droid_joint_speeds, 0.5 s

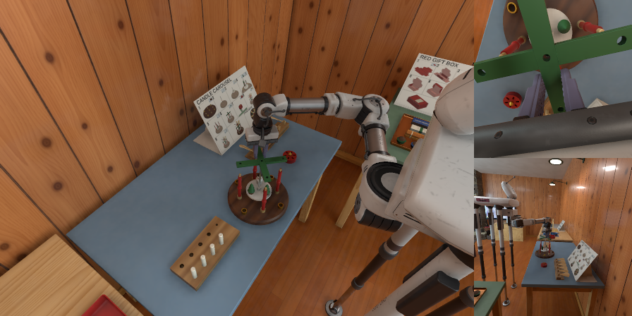R joints 73 97 -82 115 -80 94 88, 665 -109 245, 0 0 -100, 71 71 0, 23. Torso joints 666. Base. Camera 311 548 990, 40 -57 -72, -82 -58 0

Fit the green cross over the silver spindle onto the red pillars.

[0.00, -0.01, -0.02, 0.01, -0.02, -0.02, 0.00, 0.92, 0.000, 0.000, 0.000, 0.000]
